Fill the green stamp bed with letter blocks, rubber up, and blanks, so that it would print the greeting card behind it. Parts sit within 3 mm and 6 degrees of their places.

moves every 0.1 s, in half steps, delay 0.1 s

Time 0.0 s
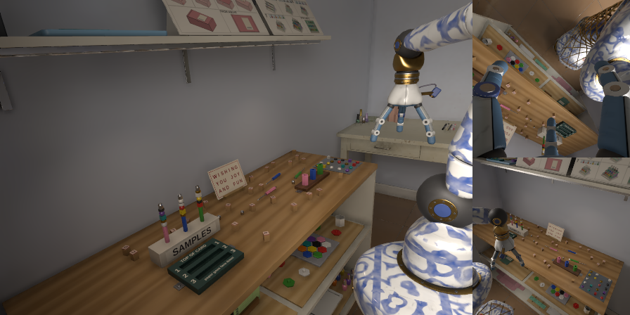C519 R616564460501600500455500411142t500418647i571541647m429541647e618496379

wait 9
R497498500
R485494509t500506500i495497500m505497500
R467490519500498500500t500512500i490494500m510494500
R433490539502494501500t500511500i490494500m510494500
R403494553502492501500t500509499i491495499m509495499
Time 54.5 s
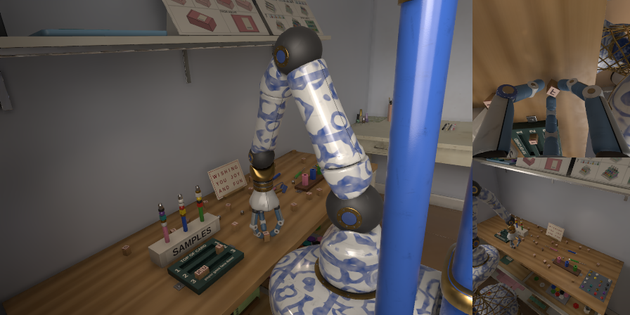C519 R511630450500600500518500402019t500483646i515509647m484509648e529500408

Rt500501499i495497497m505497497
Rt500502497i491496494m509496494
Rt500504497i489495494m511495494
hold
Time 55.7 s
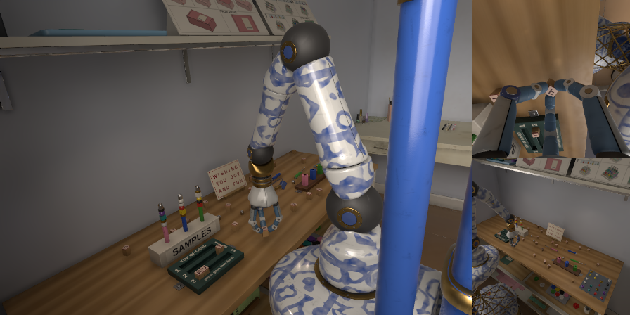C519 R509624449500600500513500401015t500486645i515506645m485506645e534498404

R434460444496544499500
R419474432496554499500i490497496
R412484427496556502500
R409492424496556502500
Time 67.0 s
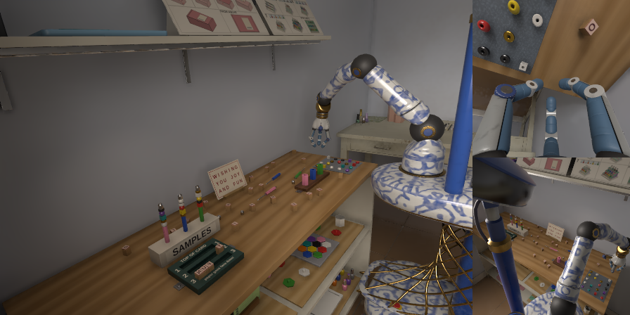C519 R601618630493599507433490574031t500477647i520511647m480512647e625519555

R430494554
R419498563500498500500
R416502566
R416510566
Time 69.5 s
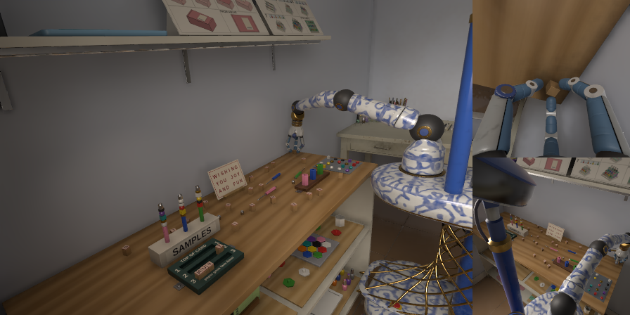C519 R575632655493599508434489574028t500478647i519511647m481511647e617554578

Rt500504499i495497498m505497498
Rt500505497i491495495m509495495
Rt500505496i489495493m511495493
hold
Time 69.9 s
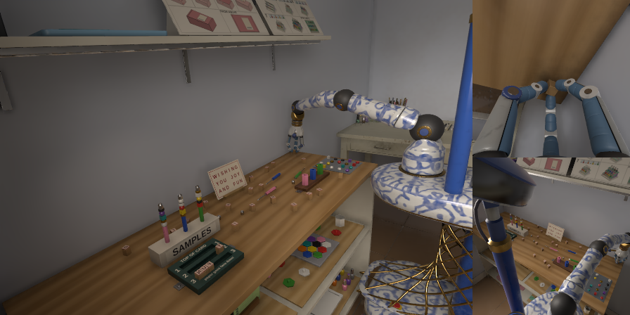C519 R575632655492599508434489574016t500486645i515507646m485507646e617554578

R500500500t500504498m510496495
hold
hold
R500490500
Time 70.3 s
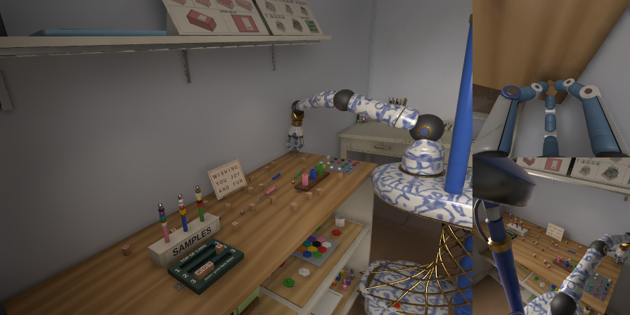C519 R575632655493599508434489574015t500486645i514506645m485507645e617554578

R498478499500498500500m510497496
R496456489500494500500e496480486
R493438471500490500500
R482428439500480500500
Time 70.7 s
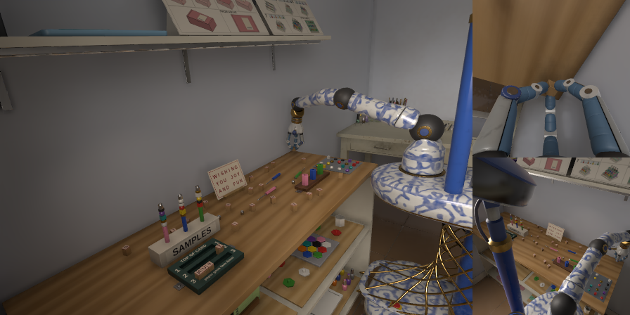C519 R574624652492599508431489572015t500486645i514506645m485507646e616549575

R476434409500472500500
R469448388501468498500m511497495
R468462377500466497500
R465474372498466499500
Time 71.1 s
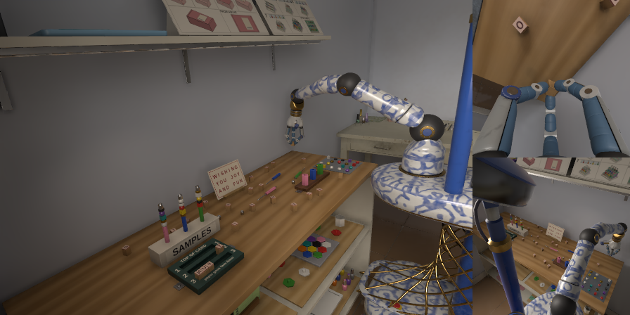C519 R568613631490599507417488555015t500486645i514506645m485507646e615531558

R466480370498468499500
R465484369498468499500e507452418
R465488369498466499500e507462424
R465492369498466499500i490497495
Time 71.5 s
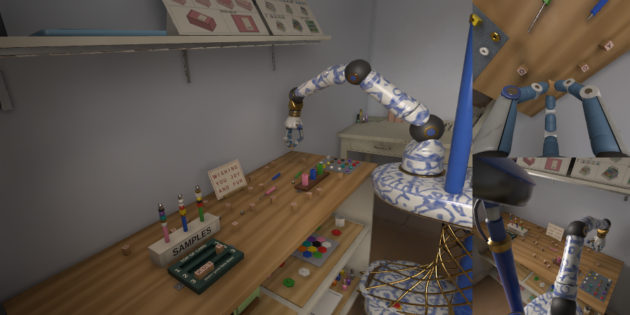C519 R560609604489599505407488534015t500486645i514506645m485507646e616520541

R465492372500466500500
R465494372500466500500
R466498370498468499500
R465500369498468499500
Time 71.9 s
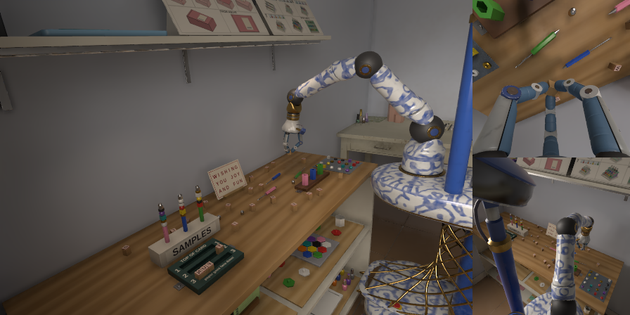C519 R553608577488599502401488510015t500486645i514506645m485507645e620515529

R463500370500466500500
R465504372500466500500e502498450
R465506372500468500500
R466512373498468499500
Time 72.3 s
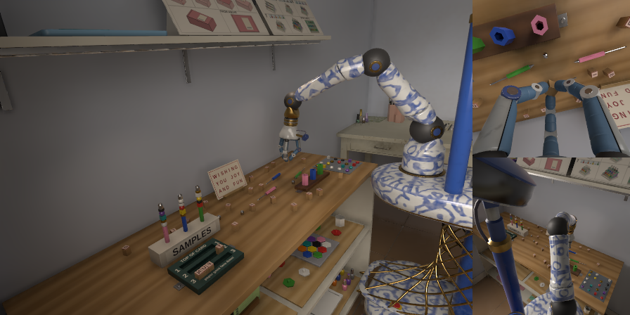C519 R545609550488599500402488486015t500486645i514506645m485507645e621514519

R469516382499470502500
R476518412499476502500
R484516443500484500500
R492508475i489498496
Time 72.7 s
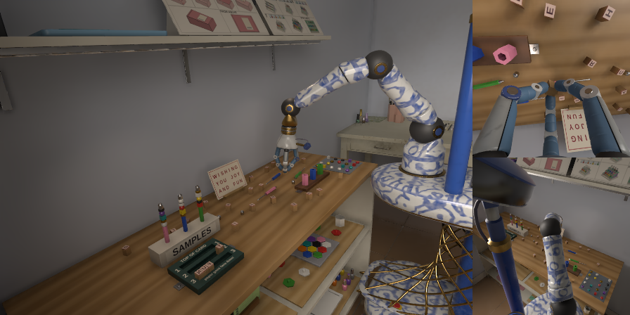C519 R539613531488599498406488469015t500486645i514506645m485507645e619516513

R498502493
R500500500497500500500
Rt500503499i489497495
hold
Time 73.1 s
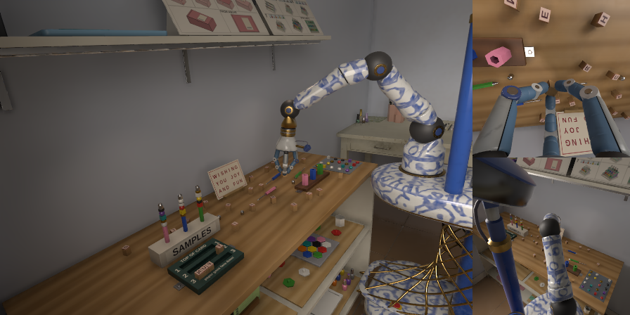C519 R539613530489599497406488468015t500486645i514507646m485507646e618516513

hold
B500503500
B500509500
B500516500
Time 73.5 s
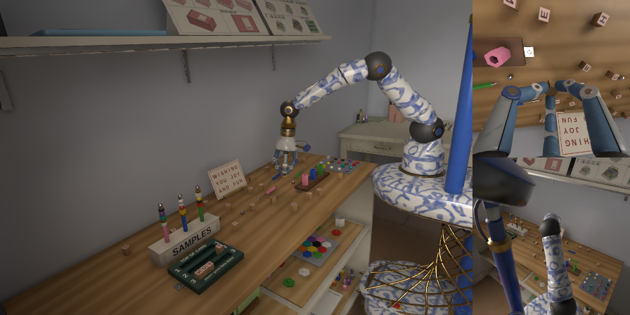C519 R538613529488599497406488469015t500486645i514507646m485507646e617516512

B500523500
B499529501
B499534501
B499538501
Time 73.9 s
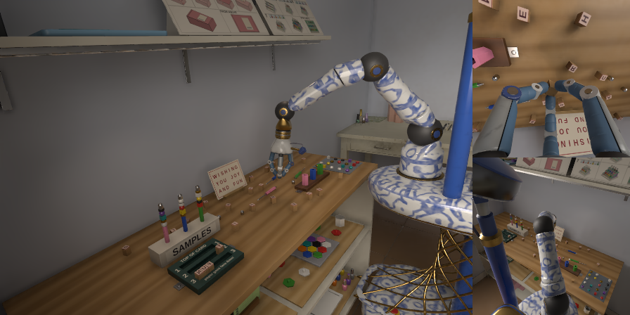C519 R531613520488599497406488468015t500486645i514507646m485507646e610516503

Rm512497495 B500542500
B500546500
B500549501
B499550501
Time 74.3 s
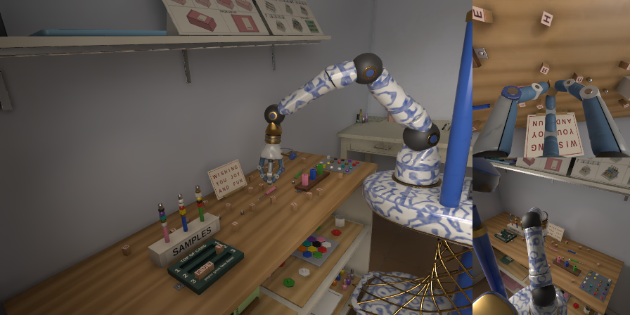C519 R518613506488599497406488468015t500486645i514507646m485507646e597516489

B499550501
B499549501
B499547501
B500545501
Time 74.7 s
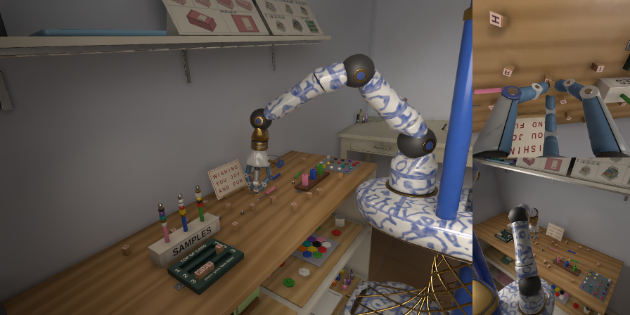C519 R505613489489599497406488468015t500486645i514507646m485507646e584516473

B500542500
B500538500
B499533500
B499527501
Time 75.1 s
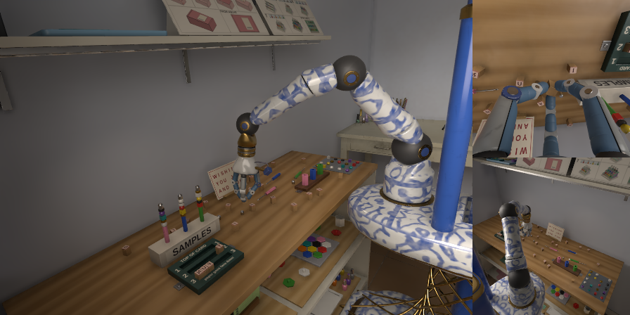C519 R494613477489599497406488468015t500486645i514507646m485507646e573516461

B500521501
B500515501
Rm512498495 B500508500
hold
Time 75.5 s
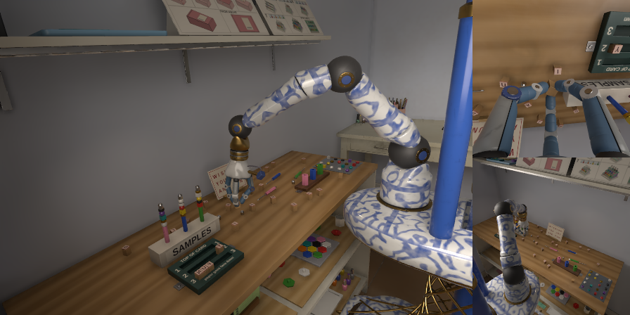C519 R489613472489599497406488468015t500486645i514507646m485507646e569516456

hold
Rm512497495
hold
hold
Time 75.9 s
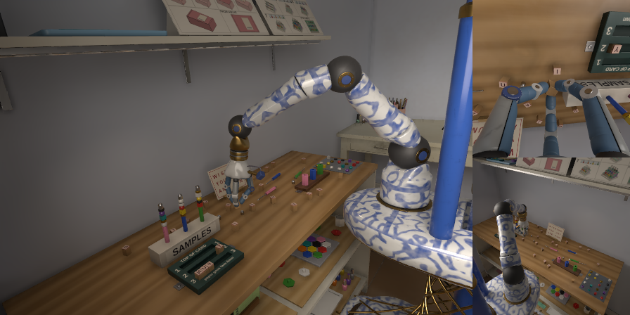C519 R490613472489599497406488468015t500486645i514507646m485508646e569516456

hold
R495496483500496500500
R490492461500490500500
R482490424500480500500
R473490393500472500500
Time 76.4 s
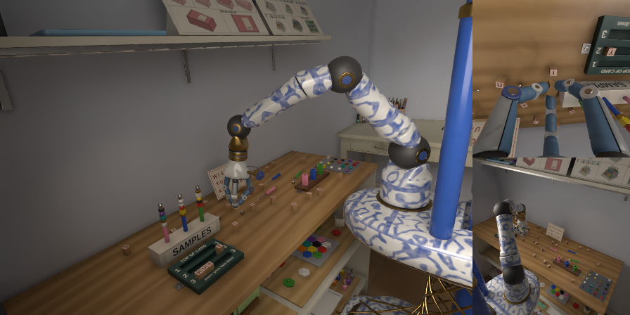C519 R488612467489599496408488463015t500486645i514507646m485508646e569517454

R467496376500468500500
R466502370499468502500
R466510370499466502500
R466518373499466502500e472552452
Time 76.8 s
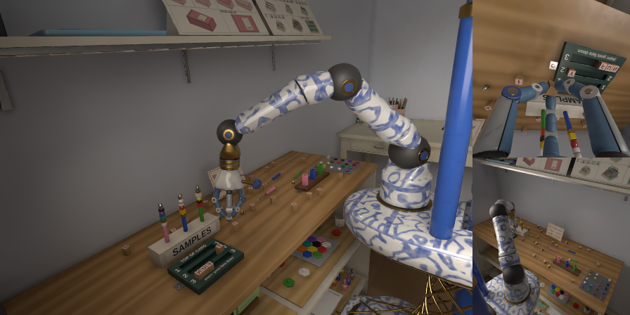C519 R481612441490599494418488443015t500486645i514507646m485508646e564524446

R471534387499470502500
R477546407499474502500
R486542445499482502500
R493530477
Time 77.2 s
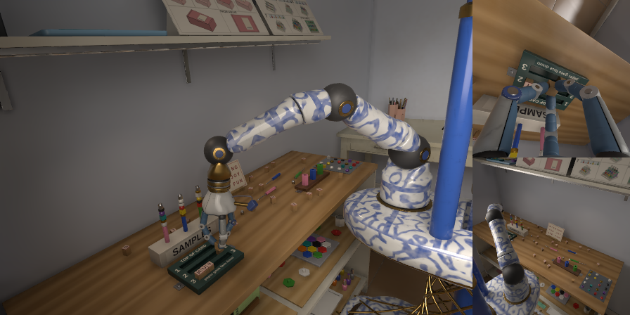C519 R475619419491599492432488428015t500486645i514507646m485508646e558536438

R499514494499498502500
R500504500
hold
hold
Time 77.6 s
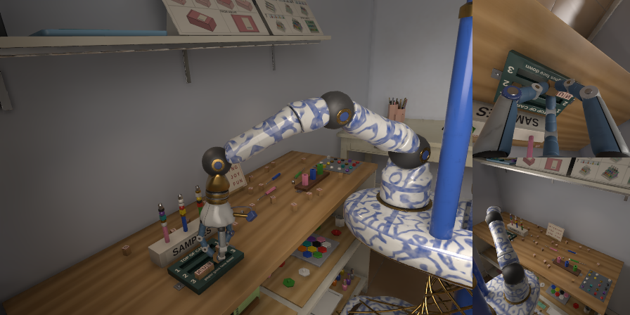C519 R475622417491599491433487426015t500486645i514507646m485508646e558537438

Rt500502499
Ri488498495
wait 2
R499500502
R497502503
R498506506499500502500
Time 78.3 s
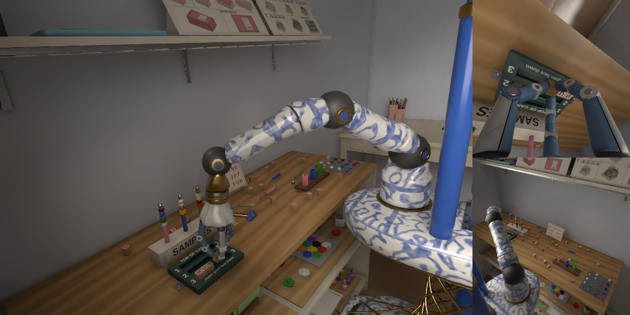C519 R474622418491599491433487427015t500486645i514507646m485508646e557537438

R499508507
R498506509499498502500
R497506507497498503500
R497508507
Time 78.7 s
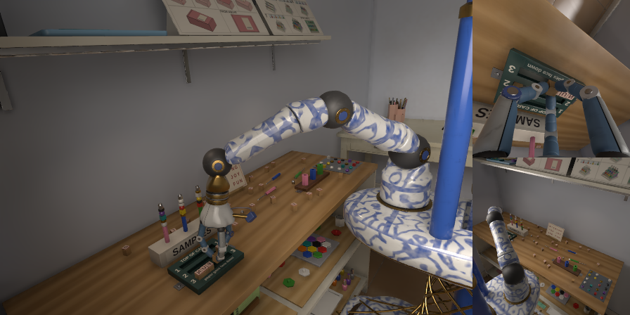C519 R474624419489599490434485426015t500486645i514507646m485508646e557536439

R497508507
R497506507499500502500
R497506507
R498506506497500500500
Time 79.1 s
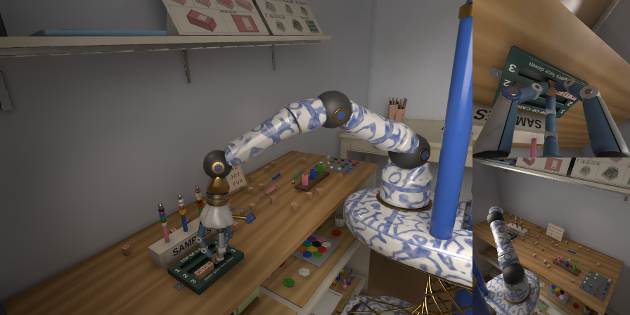C519 R473625421488599489434484426015t500486645i514507646m485508646e557536440

R494506501
R495506496
R497508495
R498510496
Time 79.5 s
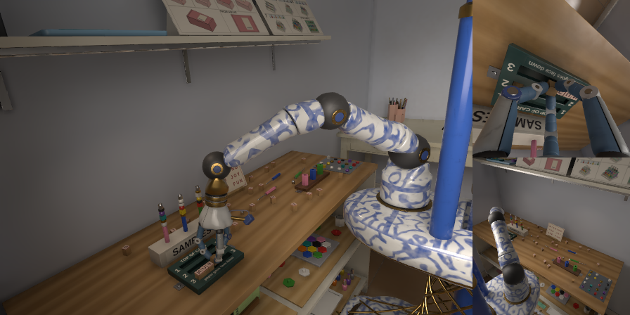C519 R472627420489599488434483426015t500486645i514507646m485508646e556538440

R498510499
R498508499m512496494
R498508499
hold
